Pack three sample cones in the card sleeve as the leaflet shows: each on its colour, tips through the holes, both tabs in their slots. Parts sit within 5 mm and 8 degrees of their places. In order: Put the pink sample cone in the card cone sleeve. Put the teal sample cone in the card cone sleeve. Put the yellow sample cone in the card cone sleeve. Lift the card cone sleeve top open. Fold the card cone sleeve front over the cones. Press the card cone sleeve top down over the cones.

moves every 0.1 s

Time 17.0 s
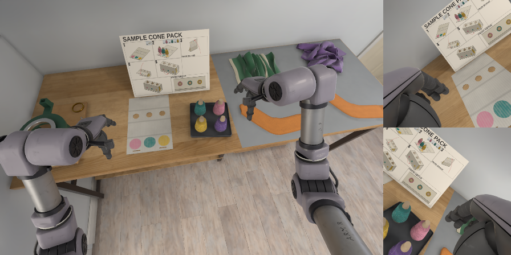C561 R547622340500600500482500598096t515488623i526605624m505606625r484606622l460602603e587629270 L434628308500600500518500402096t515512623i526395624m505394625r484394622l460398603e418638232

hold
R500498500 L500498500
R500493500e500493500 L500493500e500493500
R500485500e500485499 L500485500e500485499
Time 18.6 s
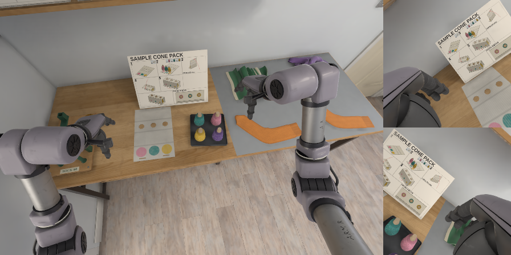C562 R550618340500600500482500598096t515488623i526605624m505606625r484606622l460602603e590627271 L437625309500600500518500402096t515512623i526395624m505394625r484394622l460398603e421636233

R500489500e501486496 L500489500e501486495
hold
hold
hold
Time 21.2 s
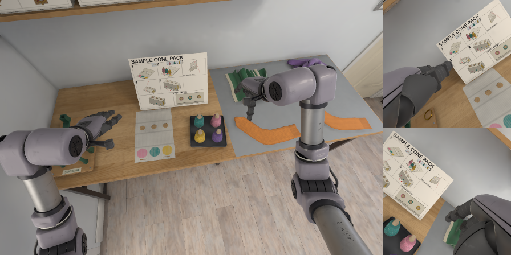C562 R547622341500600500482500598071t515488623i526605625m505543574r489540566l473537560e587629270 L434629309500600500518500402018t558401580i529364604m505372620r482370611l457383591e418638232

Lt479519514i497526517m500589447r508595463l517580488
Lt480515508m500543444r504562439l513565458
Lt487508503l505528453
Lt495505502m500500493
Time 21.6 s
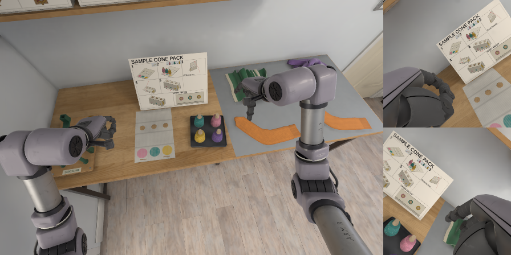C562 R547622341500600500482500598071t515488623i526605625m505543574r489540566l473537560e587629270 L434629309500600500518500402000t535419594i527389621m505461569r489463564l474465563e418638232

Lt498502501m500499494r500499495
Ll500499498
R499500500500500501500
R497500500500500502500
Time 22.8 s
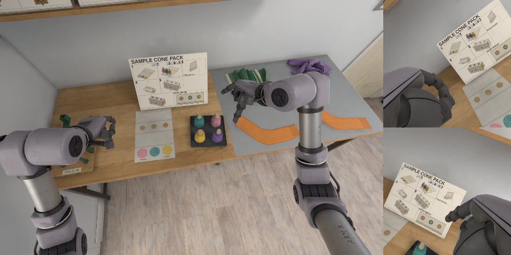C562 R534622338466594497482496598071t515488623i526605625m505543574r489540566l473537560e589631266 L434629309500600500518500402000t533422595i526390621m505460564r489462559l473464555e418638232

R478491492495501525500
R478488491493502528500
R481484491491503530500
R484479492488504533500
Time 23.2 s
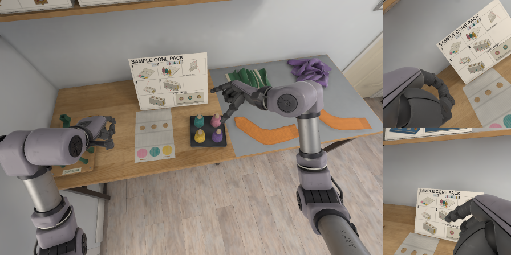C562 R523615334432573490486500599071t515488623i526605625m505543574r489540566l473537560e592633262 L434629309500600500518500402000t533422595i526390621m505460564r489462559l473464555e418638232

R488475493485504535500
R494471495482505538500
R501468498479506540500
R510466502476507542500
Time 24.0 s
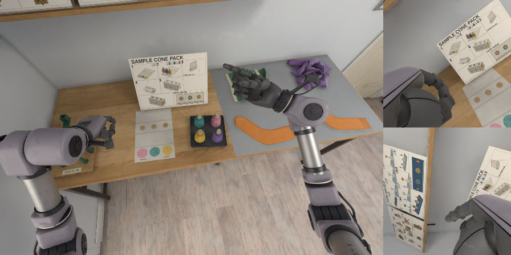C562 R532585338411454501476548584071t515488623i526605625m505543574r489540566l473537560e599637250 L434629309500600500518500402000t533422595i526390621m505460564r489462559l473464555e418638232

R563495534463509551500
R572509537461510553500
R578526537460511554500
R583544536459512555500
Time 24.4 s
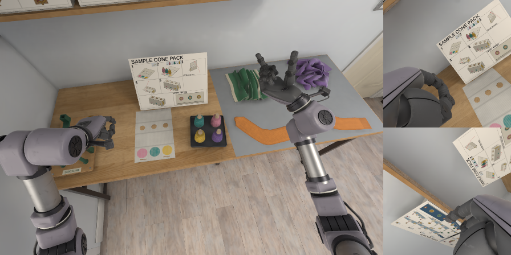C562 R564586355467419549442558557071t515488623i526605625m505543574r489540566l473537560e603638242 L434629309500600500518500402000t533422595i526390621m505460564r489462559l473464555e418638232

R585561533458514558500
R581572527459516561500
R571575523461519566500 L500500500
R548560519469520563500
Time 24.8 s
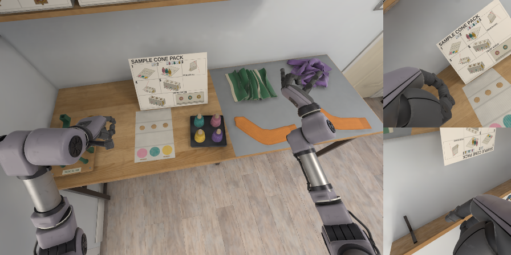C562 R602617369540468586414521547071t515488623i526605625m505543574r489540566l473537560e605639237 L434629309500600500518500402000t533422595i526390621m505460564r489462559l473464555e418638232

R526543518476520561500
R510528517482521559500
R497520515484522557500
R490519512484522555500
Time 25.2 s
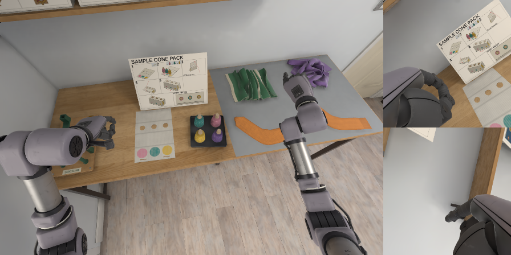C562 R610635376560541569438469572071t515488623i526605625m505543574r489540566l473537560e595640247 L434629309500600500518500402000t533422595i526390621m505460564r489462559l473464555e418638232

R489526507481521552500
R498538497477515539500
R511546485475504522500
R522546477476494509500
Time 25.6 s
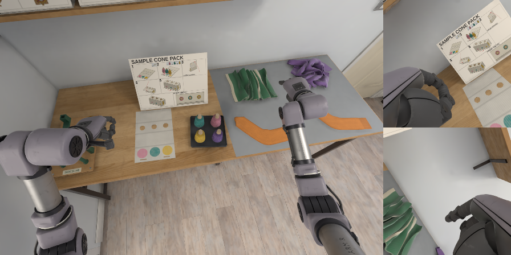C562 R608653373534587536475471592071t515488623i526605625m505543574r489540566l473537560e594637256 L434629309500600500518500402000t533422595i526390621m505460564r489462559l473464555e418638232

R527541473480488502500
R527536471482486501500
R524529470484486502500
R521522471486487503500
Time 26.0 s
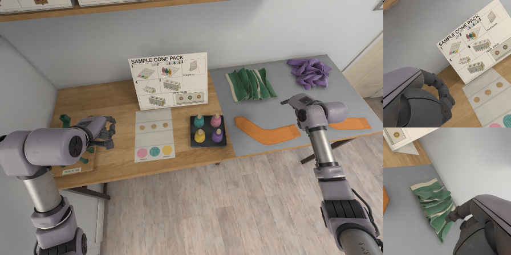C562 R619668360527595517458496591071t515488623i526605625m505543574r489540566l473537560e607631252 L434629309500600500518500402000t533422595i526390621m505460564r489462559l473464555e418638232

R519518471487487504500
R517514471489486505500
R515509473491487505500
R513505475492488506500
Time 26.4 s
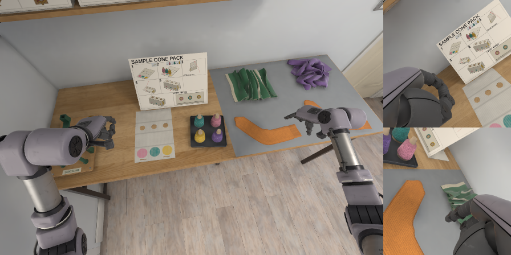C562 R626675348519598506441507580071t515488623i526605625m505543574r489540566l473537560e617625248 L434629309500600500518500402000t533422595i526390621m505460564r489462559l473464555e418638232

R511502478494489506500
R509499480496490506500
R508497481497490506500
R507496483497491505500
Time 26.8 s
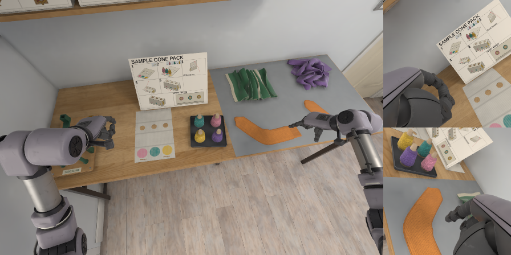C562 R629675338510600501428506569071t515488623i526605625m505543574r489540566l473537560e625618245 L434629309500600500518500402000t533422595i526390621m505460564r489462559l473464555e418638232

R505495486498492505500
R504495488499493505500
R504495490499494504500
R503495492499495503500
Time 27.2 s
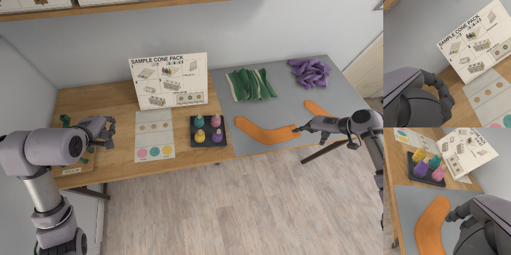C562 R631673333503600500421503561071t515488623i526605625m505543574r489540566l473537560e629614244 L434629309500600500518500402000t533422595i526390621m505460564r489462559l473464555e418638232

R501496494500497503500
R501497495500498502500
R501498497500498501500
R500498499500499501500
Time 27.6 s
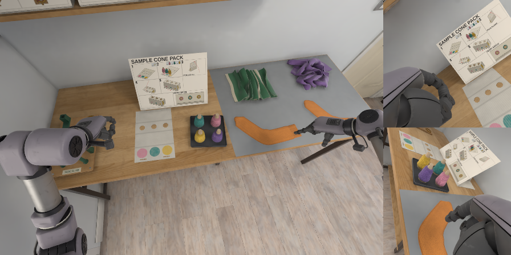C562 R632672331501600500418500557071t515488623i526605625m505543574r489540566l473537559e630612243 L434629309500600500518500402000t533422595i526390621m505460564r489462559l473464555e418638232

R500499500
hold
hold
hold
L501500500
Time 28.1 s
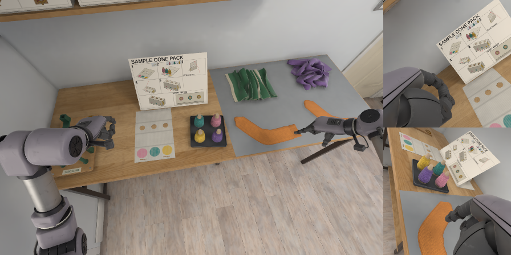C562 R632671331500600500418500557071t515488623i526605625m505543574r489540566l473537560e630612243 L434629309500600500518500402000t533422595i526390621m505460564r489462559l473464555e418638232

L503500501501500498500
L506501502502501496500
L510501503502502494500
L515501504503502492500
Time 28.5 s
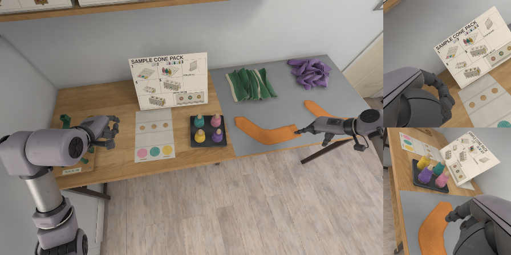C562 R632671331500600500418500557071t515488623i526605625m505543574r489540566l473537560e630612243 L438629310507600503516502401000t533422595i526390621m505460564r489462559l473464555e418638232

L518500505504502489500
L521500505504503486500
L524498505504503483500
L528495504505502480500
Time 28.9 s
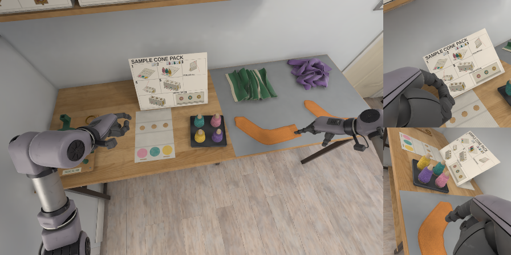C562 R631671331500600500418500557071t515488623i526605625m505543574r489540566l473537559e630612243 L448628313528596508513505401000t533422595i526390621m505460564r489462559l473464555e420640230

L531492504505502476500
L532489503504502473500
L531484502503501470500
L530479501502500466500
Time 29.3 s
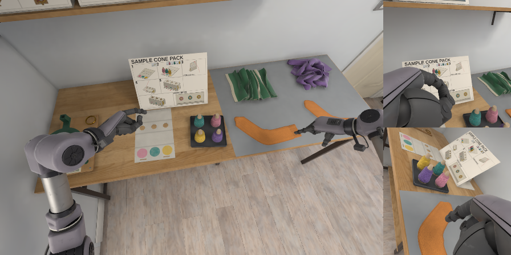C562 R632671331500600500418500557071t515488623i526605625m505543574r489540566l473537560e630612243 L463621314564576512513505401000t533422595i526390621m505460564r489462559l473464555e422642227

L526474500500499462500
L520469500499498459500
L512466501497497456500
L502463502494497452500
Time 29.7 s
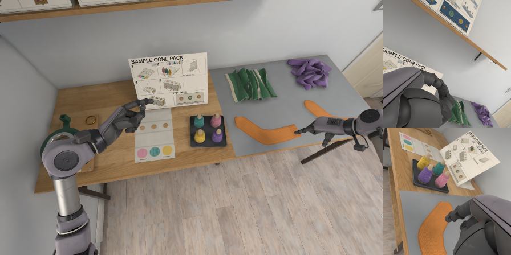C562 R632671331500600500418500557071t515488623i526605625m505543574r489540566l473537560e630612243 L472605314596524513515492402000t533422595i526390621m505460564r489462559l473464555e425645223

L490463505491496449500
L476465508489495446500
L463470510487495444500
L452477511484496441500
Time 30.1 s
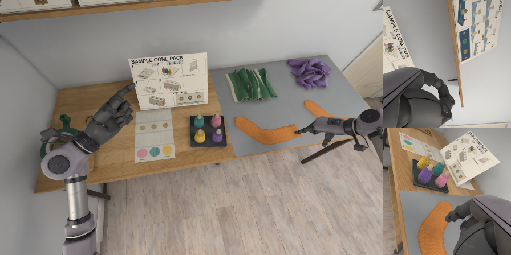C562 R632671331500600500418500557071t515488623i526605625m505543574r489540566l473537560e630612243 L459588318584450522504465406000t533422595i526390621m505460564r489462559l473464555e428648218

L448484507484499441500
L450491502486504441500
L450498500487508440500
L449508501487510439500
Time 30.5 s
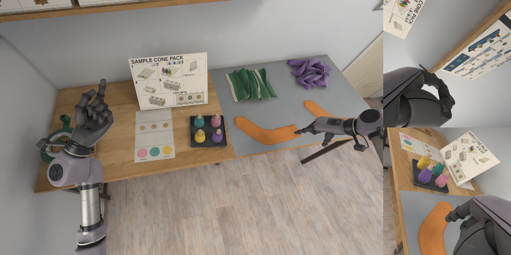C562 R632671331500600500418500557071t515488623i526605625m505543574r489540566l473537560e630612243 L434584320520408535461460417000t533422595i526390621m505460564r489462559l473464555e434651212

L449521503487511440500
L452534504488512440500
L458546505488512439500
L466558506488513439500
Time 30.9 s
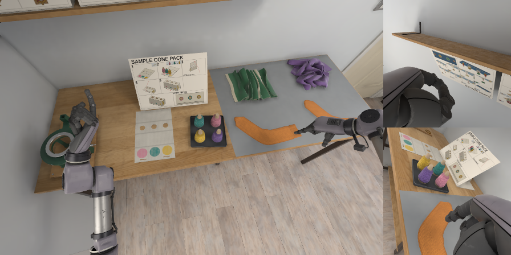C562 R632671331500600500418500557071t515488623i526605625m505543574r489540566l473537560e630612243 L412601323452431554426499433000t533422595i526390621m505460564r489462559l473464555e442653207

L476567506489514438500
L488572505490514439500
L500577504490514438500
L512576502491513440500
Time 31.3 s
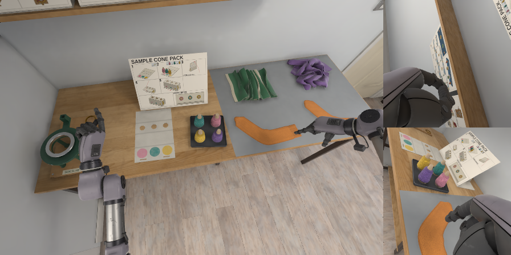C562 R632671331500600500418500557071t515488623i526605625m505543574r489540566l473537560e630612243 L407635325432498574438556445000t533422595i526390621m505460564r489462559l473464555e451654201

L524572500492513441500
L536571502490514442500
L543565513484515453500
L541551526479516473500
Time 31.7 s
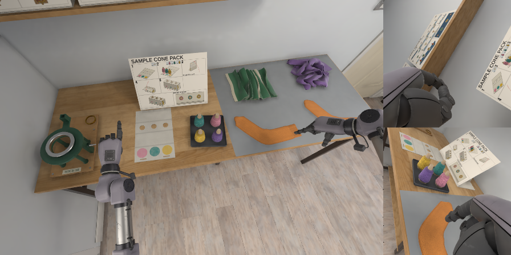C562 R632671331500600500418500557071t515488623i526605625m505543574r489540566l473537559e630612243 L424666329468553578479576439000t533422595i526390621m505460564r489462559l473464555e458654199

L535536532478518489500
L531527528479519496500
L530522522480521498500
L528516517482520498500
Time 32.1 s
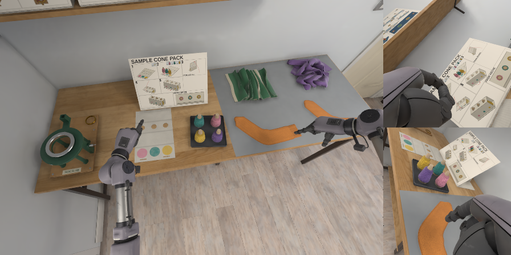C562 R632671331500600500418500557071t515488623i526605625m505543574r489540566l473537560e630612243 L439679340493576564464558427000t533422595i526390621m505460564r489462559l473464555e456652213

L527512513484520498500
L525508508485520498500
L523504504486519499500
L519501502488518500500
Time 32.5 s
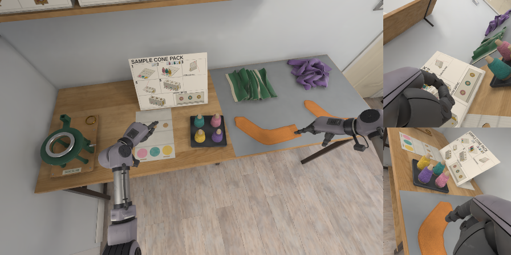C562 R631671331500600500418500557071t515488623i526605625m505543574r489540566l473537560e630612243 L451682342511588546445544429000t533422595i526390621m505460564r489462559l473464555e453649225

L518499500489517499500
L515497498490516499500
L513496496492515500500
L510495496493513500500
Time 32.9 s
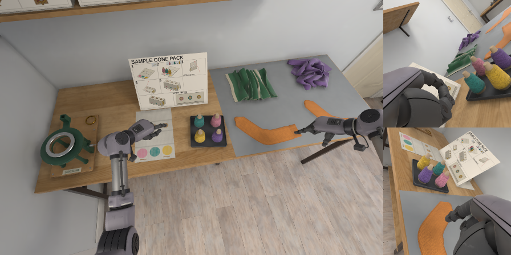C562 R632671331500600500418500557071t515488623i526605625m505543574r489540566l473537560e630612243 L458682340520593530430535438000t533422595i526390621m505460564r489462559l473464555e451645234

L508494496493512499500
L506494496494511499500
L505495496496509499500
L505496496497507499500
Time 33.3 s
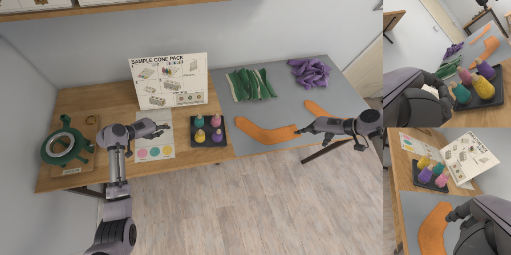C562 R632671331500600500418500557071t515488623i526605625m505543574r489540566l473537560e630612243 L461679338525595520422532447000t533422595i526390621m505460564r489462559l473464555e449642240

L503496497497505500500
L502497498498503500500
L501499499499502500500
hold
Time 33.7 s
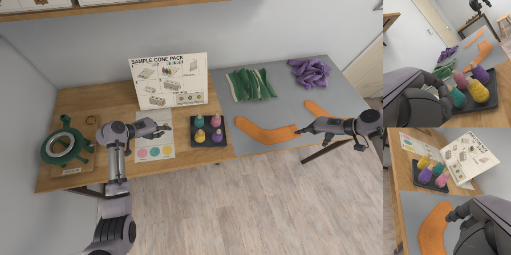C562 R632671331500600500418500557071t515488623i526605625m505543574r489540566l473537559e630612243 L462678337526595516419531450000t533422595i526390621m505460564r489462559l473464555e449640242

hold
Rt500501500i500499500
Rt500504501i500496501
Rt500507501i499493501
Rt500509501i499491501
Rt500510500i499490500
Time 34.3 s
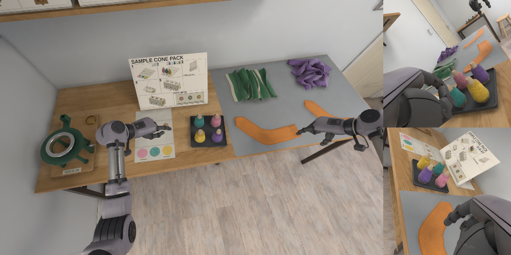C562 R632671331500600500418500557057t515497624i525595626m505543574r489540566l473537559e630612243 L462678337526595516419531450000t533422595i526390621m505460564r489462559l473464555e449640242

Rt500510500i499490500 L501499500
Rt500511500i499490500
Rt500506500i499490500
Rt500506500i500496500
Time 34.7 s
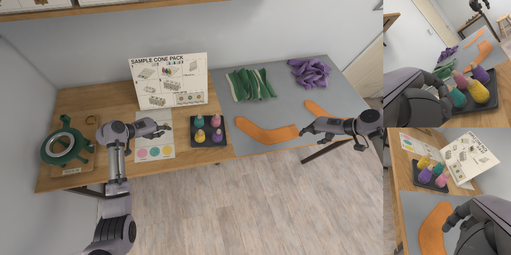C562 R632671331500600500418500557040t515508624i524582626m505543574r489540566l473537560e630612243 L462678337526595516419531450000t533422595i526390621m505460564r489462559l473464555e449640242

Rt500505500i500496500
Rt499500500i500499500
Rt500510500i499488499m500500499r500500499l500500499
Rt499500500i500499500m500501500r500500501l500501500 B500500501
Rt500504500i500497500r500500501 B500501508
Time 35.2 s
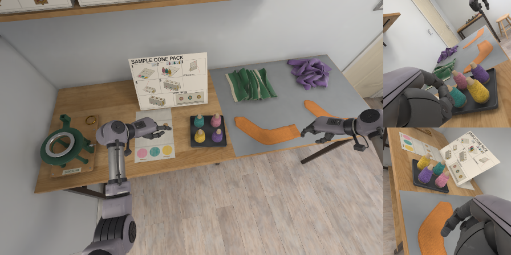C562 R631671331500600500418500557029t515515624i523575625m505543574r489540566l473537559e630612243 L462678337526595516419531450000t533422595i526390621m505460564r489462559l473464555e449640242

Rt500498500i501505500m500500501l500500501 B501502520
Rt500499500 B501503535
B502505549
R499501500 B502506559
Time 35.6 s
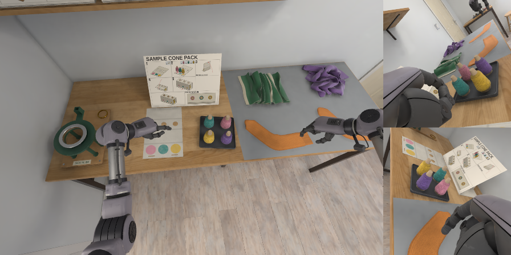C562 R627670336500600500416500555034t515513624i523580626m505543575r489540567l473538560e629610248 L458677337525595517421531447000t533422595i526390621m505460564r489462559l473464555e448639241

B502507568
B502507572
L500501500 B502507574
B502507571
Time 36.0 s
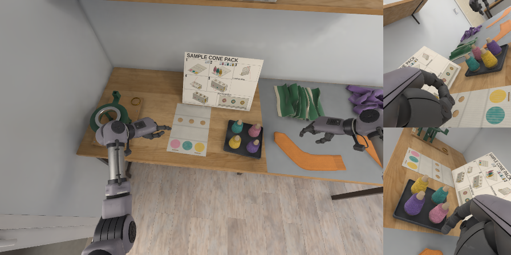C562 R627673333500600500417500555034t515513624i523580625m505543575r489540567l473538560e628614245 L457680334526595517421531448000t533422595i526390621m505460564r489462559l473464555e446642239

B502507568
B502506559
B502505549
B501503537
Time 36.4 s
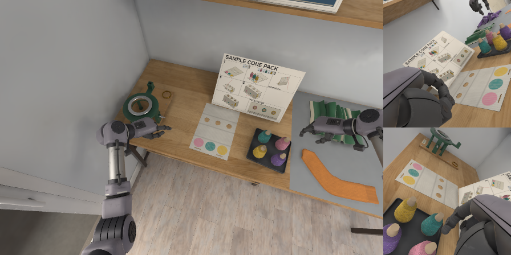C562 R633671331500600500417500556034t515513624i523580625m505543575r489540567l473538560e632611243 L463677335526595517420531449000t533422595i526390621m505460564r489462559l473464555e451639240

B501502523
hold
hold
hold
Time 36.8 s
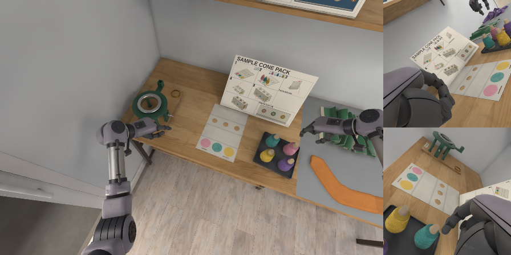C562 R629673327500600500418500558034t515513624i523580625m505543575r489540567l473538560e628613239 L460680334526595516419531450000t533422595i526390621m505460564r489462559l473464555e446642239

hold
hold
R500513503t500502500i500498500
R500526505t500505500i499495500
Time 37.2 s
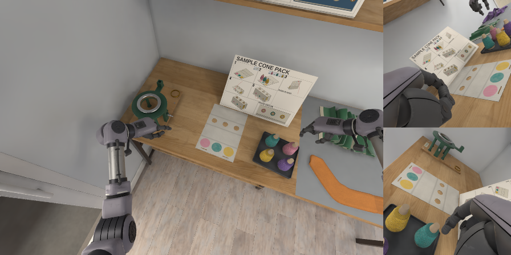C562 R630675328500600500419500558033t515513624i523580625m505543575r489540567l473538560e626614240 L460680334526595516419531450000t533422595i526390621m505460564r489462559l473464555e446642239

R498535507t500505500
R499538508t500504500i499495500
R500538507t500504500i499495500
R500537506t500504500i499495500
